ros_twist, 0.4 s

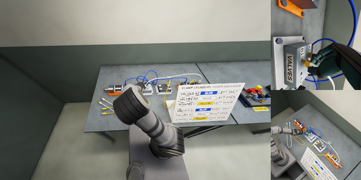R 492 49 930, 25 -63 -73, 93 37 0, 8, tips 13 28 104, 19 48 105, 4 48 105. Base. Camera 12 155 1544, 59 -3 -81, -6 -100 0

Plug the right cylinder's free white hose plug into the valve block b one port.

twist: {linear: {x: 0.000, y: 0.000, z: 0.000}, angular: {x: 0.00, y: 0.00, z: 0.00}}
gripper: {position: 0.000}
thumb: {thumb_x: 0.000, thumb_y: 0.000, thumb_z: 0.000}
index: {index_x: 0.000, index_y: 0.000, index_z: 0.000}
middle: {middle_x: 0.000, middle_y: 0.000, middle_z: 0.000}
cmd_vel: {linear: {x: 0.000, y: 0.000}, angular: {z: 0.000}}
